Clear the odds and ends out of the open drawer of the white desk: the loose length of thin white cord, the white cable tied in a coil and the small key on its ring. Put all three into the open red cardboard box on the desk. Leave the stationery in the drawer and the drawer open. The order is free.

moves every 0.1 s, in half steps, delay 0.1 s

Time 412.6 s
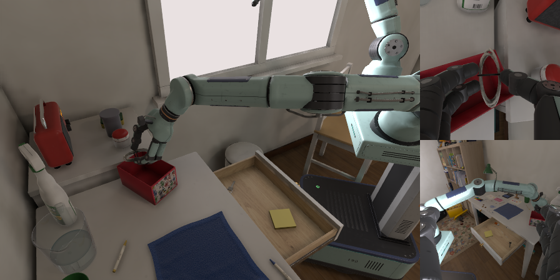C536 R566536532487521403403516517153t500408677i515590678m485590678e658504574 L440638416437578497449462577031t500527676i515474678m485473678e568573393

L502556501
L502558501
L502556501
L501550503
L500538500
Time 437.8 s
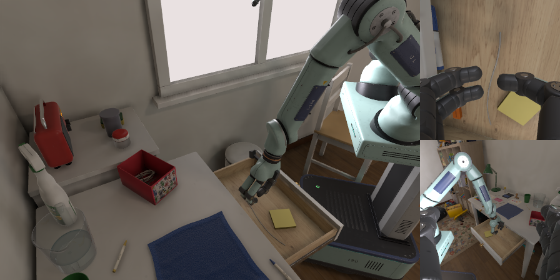C536 R566536532487521403403516517153t500408677i515590678m485590678e658504574 L539680404481598493580519558020t500522659i515480660m485479660e586530396

L502510501501532487500
L502514501501534487500
L500514500501532487500
L500518500502524490500
L500518500502516494500
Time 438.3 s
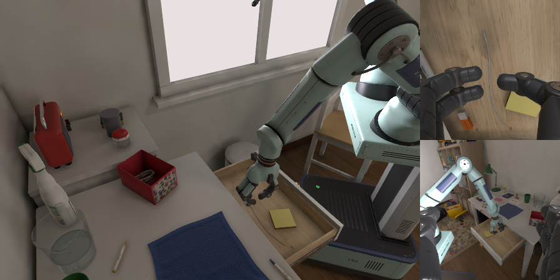C536 R566536532487521403403516517153t500408677i515590678m485590678e658504574 L540683404492600497594509533020t500522659i515480660m485479660e586538383

L500510500501508498500
hold
hold
hold
L501516503500494500500
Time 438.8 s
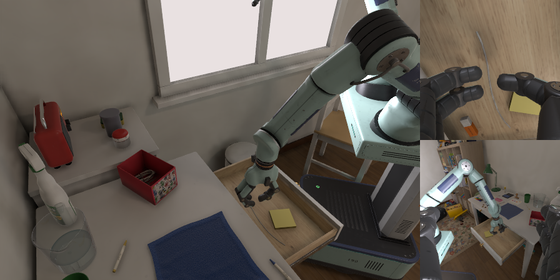C536 R566536532487521403403516517153t500408677i515590678m485590678e658504574 L540685404493600498596507528020t500522659i515480660m485479660e585540382

L500532504500490500500
L493540501500492500500
L486536497
L489530496
L493524495
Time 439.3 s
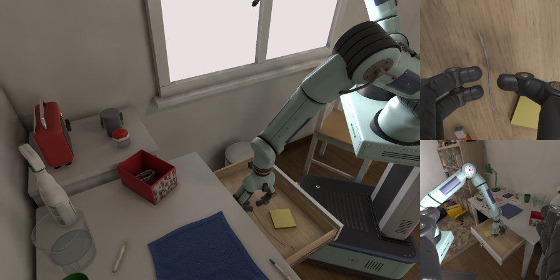C536 R566536532487522403403516517153t500408677i515590678m485590678e658504574 L538694404494600498594507533020t500522659i515480660m485479660e580547384

L494518498
L498514499
L500508500
Lt500501500
hold
hold
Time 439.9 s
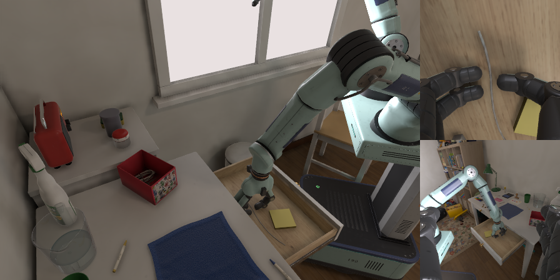C536 R566536532487521403403516517153t500408677i515590678m485590678e658504574 L538697404493600498594507533019t500522658i515480660m485479660e579549384

Lt500497501i500504500m500504500
Lt500496501i500505500m500505500
L498502499t500496501i500505500m500505500
Lt500497501i500505500m500505500
Lt500497501i500505500m500505500
Li500505500m500505500
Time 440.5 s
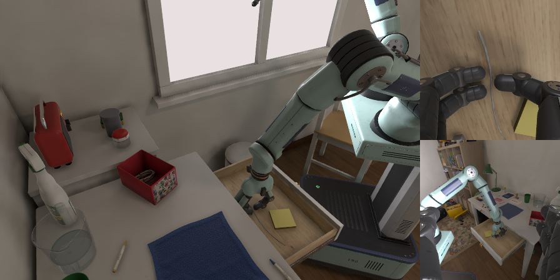C536 R566536532487521403403516517153t500408677i515590678m485590678e658504574 L538697404493600498594507533008t500517658i515486660m485486660e579549384

Lt500497501i500505500m500505500
Lt500497501i500505500m500505500
Lt500496501m500504500
Lt500496501
Lt500496501
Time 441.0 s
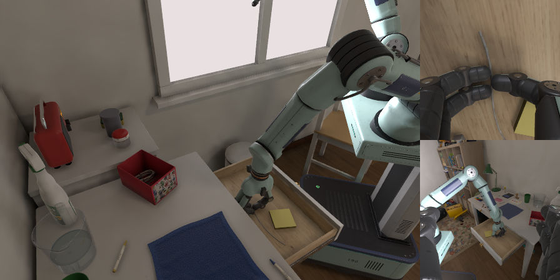C536 R566536532487521403403516517153t500408677i515590678m485590678e658504574 L538697404493600498594507533000t500512659i515492661m485492660e579549384

Lt500499498i500503498m500502498
Lt500497497i500505497m500505497
Lt500495495i500507496m500506496
Li500506497
L506490502
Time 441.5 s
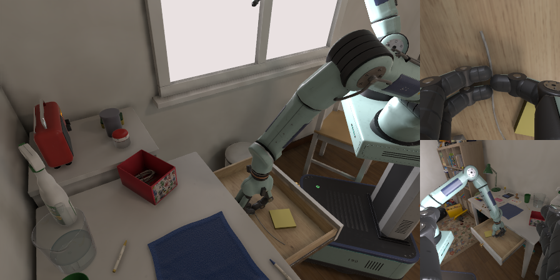C536 R566536532487521403403516517153t500408677i515590678m485590678e658504574 L537697404493600498594507533000t500512658i515493660m485493660e579549384

L515468506
L520440514499500502500
L523418524498502506500
L510404530497504512500e544412530
L490400535499508519500e547412538
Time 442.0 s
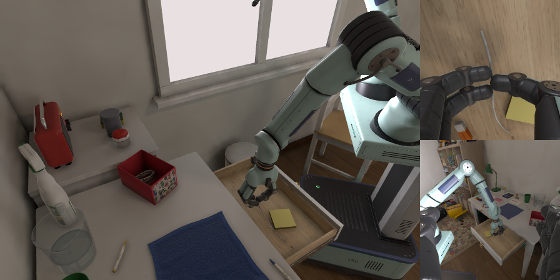C536 R566536532487521403403516517153t500408677i515590678m485590678e658504574 L541683407490599497594511532000t500512658i515493660m485493660e587533388

L469404539497512523500e545426539
L451412541496512526500e537442536
L437420539496512526500e528458533
L429426538495512524500e519470527
L422432538493512523500
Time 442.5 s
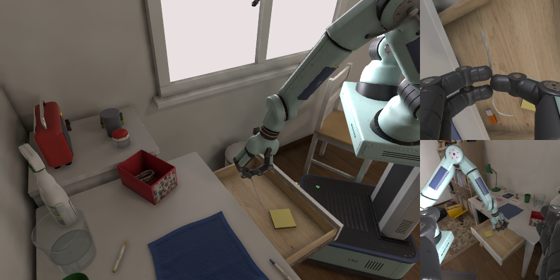C536 R566536532487521403403516517153t500408677i515590678m485590678e658504574 L527657419466594496592534520000t500512658i515493660m485493660e596518397

L416436538493510523500
L412440536494510521500
L411444535494512519500
L407448534493512519500
L405450533491510516500
